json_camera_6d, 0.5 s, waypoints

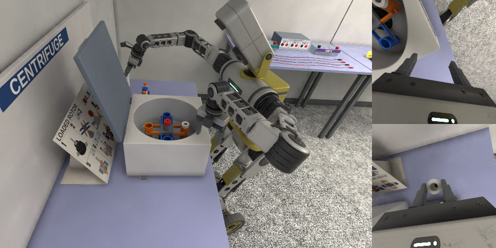R -343 -297 1275, -56 65 51, -7 -65 76, 35. L 88 49 866, -10 76 64, 81 43 -39, 80. Base. Camera 1585, 10 -76 -64
{"right": {"position": [-0.343, -0.297, 1.275], "rotation": [-0.825, -0.387, -0.411, -0.072, -0.650, 0.756], "gripper": 0.035}, "left": {"position": [0.088, 0.049, 0.866], "rotation": [0.574, -0.481, 0.663, 0.813, 0.434, -0.389], "gripper": 0.080}, "base": [0.000, 0.000, 0.000]}

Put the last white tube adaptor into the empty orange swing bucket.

{"right": {"position": [-0.240, -0.263, 1.106], "rotation": [-0.805, -0.290, -0.517, -0.235, -0.644, 0.728], "gripper": 0.029}, "left": {"position": [0.088, 0.048, 0.866], "rotation": [0.574, -0.481, 0.663, 0.813, 0.434, -0.389], "gripper": 0.080}, "base": [0.000, 0.000, 0.000]}
